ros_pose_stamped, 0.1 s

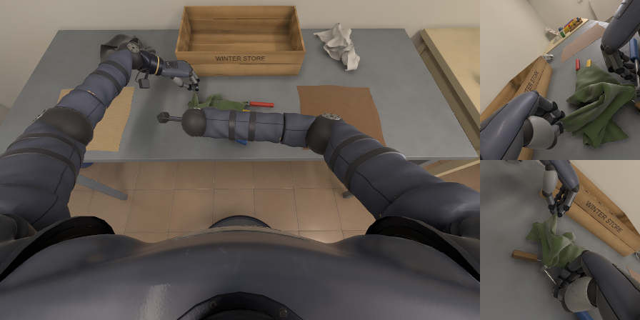R 491 108 16, 1 0 -100, 99 -15 1, 0, tips 17 46 121, 18 60 126, 4 57 125, -12 54 120, -28 54 109. L 655 183 43, 7 -25 -97, -24 93 -26, 0, tips 15 -54 118, 23 -57 125, 4 -48 122, -12 -50 122, -28 -52 110. Base. Head 0 66. Camera 110 0 597, 41 0 -91, 0 -100 0
right_pose: {position: {x: 0.4912, y: 0.1080, z: 0.0159}, orientation: {x: 0.758, y: 0.652, z: 0.003, w: 0.002}}
right_gripper: {position: 0.0000}
right_thumb: {thumb_x: 0.0172, thumb_y: 0.0456, thumb_z: 0.1212}
right_index: {index_x: 0.0180, index_y: 0.0598, index_z: 0.1256}
right_middle: {middle_x: 0.0043, middle_y: 0.0568, middle_z: 0.1245}
right_ring: {ring_x: -0.0121, ring_y: 0.0545, ring_z: 0.1200}
right_little: {little_x: -0.0280, little_y: 0.0542, little_z: 0.1092}
left_pose: {position: {x: 0.6550, y: 0.1827, z: 0.0428}, orientation: {x: -0.126, y: 0.983, z: -0.130, w: 0.017}}
left_gripper: {position: 0.0000}
left_thumb: {thumb_x: 0.0152, thumb_y: -0.0540, thumb_z: 0.1184}
left_index: {index_x: 0.0229, index_y: -0.0567, index_z: 0.1254}
left_middle: {middle_x: 0.0043, middle_y: -0.0480, middle_z: 0.1217}
left_ring: {ring_x: -0.0123, ring_y: -0.0497, ring_z: 0.1215}
left_little: {little_x: -0.0280, little_y: -0.0515, little_z: 0.1096}
base: {forward: 0.0000, left: 0.0000, turn_left: 0.000}
head: {pan: 0.001, tilt: 1.150}

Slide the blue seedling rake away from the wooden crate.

right_pose: {position: {x: 0.4838, y: 0.1116, z: 0.0157}, orientation: {x: 0.758, y: 0.652, z: 0.003, w: 0.001}}
right_thumb: {thumb_x: 0.0182, thumb_y: 0.0660, thumb_z: 0.1105}
right_index: {index_x: 0.0195, index_y: 0.0396, index_z: 0.1176}
right_middle: {middle_x: 0.0042, middle_y: 0.0504, middle_z: 0.1214}
right_ring: {ring_x: -0.0117, ring_y: 0.0534, ring_z: 0.1197}
right_little: {little_x: -0.0280, little_y: 0.0541, little_z: 0.1092}
left_pose: {position: {x: 0.6627, y: 0.1844, z: 0.0425}, orientation: {x: -0.126, y: 0.983, z: -0.130, w: 0.017}}
left_thumb: {thumb_x: 0.0201, thumb_y: -0.0764, thumb_z: 0.1034}
left_index: {index_x: 0.0196, index_y: -0.0345, index_z: 0.1150}
left_middle: {middle_x: 0.0051, middle_y: -0.0446, middle_z: 0.1203}
left_little: {little_x: -0.0279, little_y: -0.0515, little_z: 0.1096}
base: {forward: -0.0001, left: 0.0000, turn_left: 0.000}
